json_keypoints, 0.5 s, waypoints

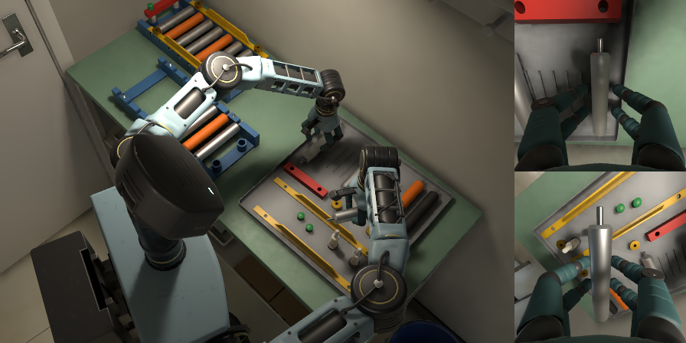R 518 40 157, 0 0 -100, 19 98 0, 22, tips 19 -19 130, 19 20 131, -19 20 131, -19 -19 130. L 584 327 55, 0 0 -100, -35 94 0, 32, tips 19 24 131, 19 -24 130, -19 -24 131, -19 25 131. Base. Camera 41 -368 1264, 23 47 -85, 90 -44 0
{"right": {"points": [518.3, 39.7, 276.7, 513.9, 19.3, 156.6, 522.0, 60.4, 156.7], "thumb": [18.7, -18.6, 130.2], "index": [18.6, 19.5, 130.9], "middle": [-18.6, 19.7, 130.6], "ring": [-18.6, -18.6, 130.1]}, "left": {"points": [584.9, 327.2, 174.8, 575.2, 351.4, 54.8, 593.6, 302.2, 54.9], "thumb": [18.6, 24.2, 130.8], "index": [18.6, -24.4, 130.5], "middle": [-18.6, -24.5, 130.5], "ring": [-18.6, 24.5, 131.2]}, "base": [0.0, 0.0, 0.000]}

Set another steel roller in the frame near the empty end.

{"right": {"points": [518.1, 39.3, 277.1, 515.3, 26.3, 157.1, 520.4, 52.7, 157.2], "thumb": [18.7, 8.6, 117.1], "index": [18.6, -24.2, 99.6], "middle": [-18.6, -22.0, 103.3], "ring": [-18.6, 20.3, 105.7]}, "left": {"points": [583.7, 327.1, 146.1, 577.2, 345.1, 26.2, 590.3, 309.6, 26.1], "thumb": [18.6, 13.8, 128.6], "index": [18.6, -12.2, 127.3], "middle": [-18.6, -12.2, 127.3], "ring": [-18.6, 11.4, 127.3]}, "base": [0.0, 0.2, 0.000]}
